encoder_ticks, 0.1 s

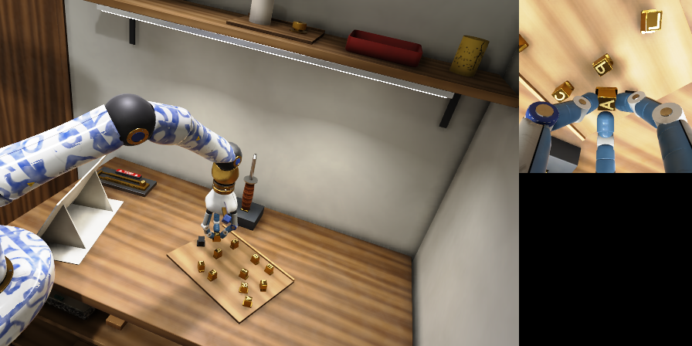R joints 30 58 23 72 -24 55 -111, 613 -170 73, 0 0 -100, -31 95 0, 14, tips 0 -16 147, 14 10 147, -9 5 145. Torso joints 553. Base. Camera -107 -688 801, 75 43 -50, 57 -80 17
2388,2707,2306,2864,1778,2670,780,14,0,-16,147,14,10,147,-9,5,145,553,0,0,2048

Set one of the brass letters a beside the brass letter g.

2323,2718,2327,2847,1764,2682,767,0,0,-11,145,9,5,144,-9,5,145,553,0,0,2048
